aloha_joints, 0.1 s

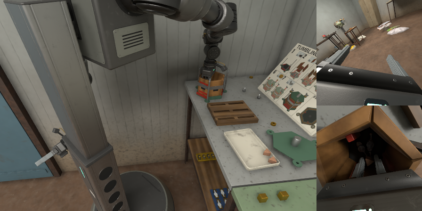R joints 72 1 -111 43 -62 3 33, 598 -116 897, 0 0 -100, -97 -23 0, 29. L joints -4 -4 137 16 59 39 -159, -285 220 747, -99 -1 -14, 8 77 -63, 110. Torso joints 930. Base. Camera -263 -580 1422, 57 59 -57, 70 -72 -5
[-0.072, -0.069, 2.383, 0.288, 1.025, 0.673, -2.772, 1.00, 1.261, 0.019, -1.943, 0.757, -1.088, 0.050, 0.573, 0.26, 0.930, 0.000, 0.000, 0.000]

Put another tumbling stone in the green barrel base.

[-0.072, -0.069, 2.384, 0.287, 1.024, 0.674, -2.773, 1.00, 1.274, 0.032, -1.932, 0.790, -1.100, 0.040, 0.586, 0.26, 0.930, 0.000, 0.000, 0.000]
